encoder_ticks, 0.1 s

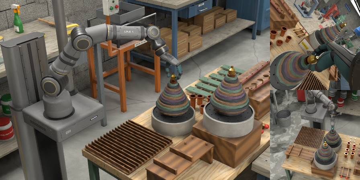R joints -28 28 31 75 -47 61 62, 453 372 259, -1 -1 -100, 99 13 -1, 33, tips 13 16 104, 20 62 105, 5 61 105. Torso joints 578. Base. Camera 1501 -948 1089, -62 63 -47, 73 68 -4
1729,2367,2405,2903,1514,2737,2758,33,13,16,104,20,62,105,5,61,105,578,0,0,2048

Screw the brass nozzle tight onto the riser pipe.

1953,2364,2584,2965,1673,2567,2289,33,12,16,104,20,62,105,5,61,105,577,0,0,2048
